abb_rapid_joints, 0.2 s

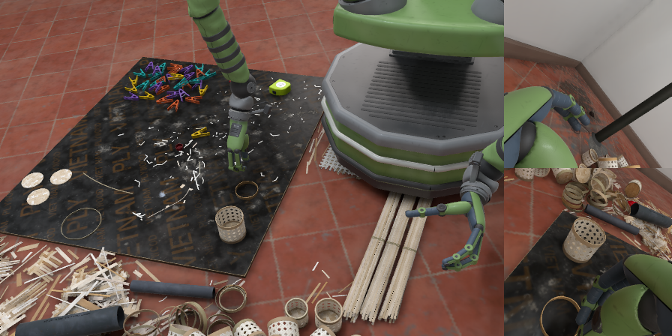R joints 50 67 -9 113 -29 -40 -22, 362 -483 107, -12 1 -99, 99 -9 -12, 20, tips 15 24 147, 23 59 143, 6 60 144. L joints 19 88 4 105 -25 -88 57, 632 82 276, 64 -75 -15, -75 -66 5, 118, tips 15 27 141, 23 -110 144, 6 -110 144. Torso joints 69. Camera 1305 38 1101, -64 -34 -69, -37 92 -11
T_ROB_R: MoveAbsJ [50.3,67.0,-8.8,112.9,-29.1,-40.2,-22.4], vmax, fine, tool0;
T_ROB_R: g_MoveTo 20.4;
T_ROB_R: Set_thumb [15.4,24.0,146.5];
T_ROB_R: Set_index [22.6,59.1,143.2];
T_ROB_R: Set_middle [6.2,59.6,143.5];
T_ROB_L: MoveAbsJ [18.6,87.9,4.0,105.2,-25.1,-88.0,57.5], vmax, fine, tool0;
T_ROB_L: g_MoveTo 118.1;
T_ROB_L: Set_thumb [15.1,27.5,140.9];
T_ROB_L: Set_index [23.2,-110.2,143.8];
T_ROB_L: Set_middle [6.1,-110.3,143.7];
Set_torso [69.1];

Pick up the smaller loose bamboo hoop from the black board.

T_ROB_R: MoveAbsJ [50.2,68.0,-8.8,112.2,-28.8,-40.4,-22.5], vmax, fine, tool0;
T_ROB_R: g_MoveTo 20.6;
T_ROB_R: Set_thumb [15.3,22.7,146.2];
T_ROB_R: Set_index [22.6,59.3,143.3];
T_ROB_R: Set_middle [6.2,59.8,143.6];
